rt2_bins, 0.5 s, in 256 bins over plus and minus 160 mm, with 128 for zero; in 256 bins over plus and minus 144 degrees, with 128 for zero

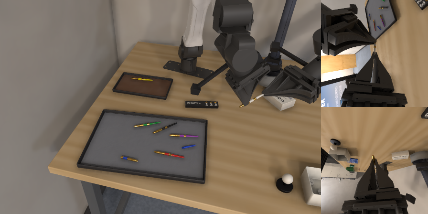R 332 -38 924, -23 53 -81, -80 -58 -15, 5. L 291 9 945, 71 -53 -46, -42 21 -88, 3. Camera 958 12 1398, -69 -33 -64, -43 90 0

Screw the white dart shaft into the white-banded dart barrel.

0 128 128 128 128 128 128 252 128 129 127 161 107 100 255
